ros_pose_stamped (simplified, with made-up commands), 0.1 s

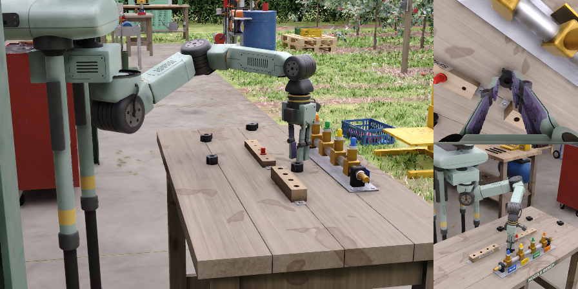R 722 46 50, 0 0 -100, 66 -75 0, 25. Base. Camera 473 -1619 518, 1 97 -26, 100 -1 -1
pose: {position: {x: 0.7223, y: 0.0459, z: 0.0500}, orientation: {x: -0.936, y: -0.353, z: -0.002, w: 0.000}}
gripper: {position: 0.0245}
base: {forward: 0.0000, left: 0.0000, turn_left: 0.000}

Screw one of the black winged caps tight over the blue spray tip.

pose: {position: {x: 0.7226, y: 0.0463, z: 0.0528}, orientation: {x: -0.935, y: -0.353, z: -0.003, w: 0.001}}
gripper: {position: 0.0475}
base: {forward: -0.0002, left: 0.0000, turn_left: 0.000}
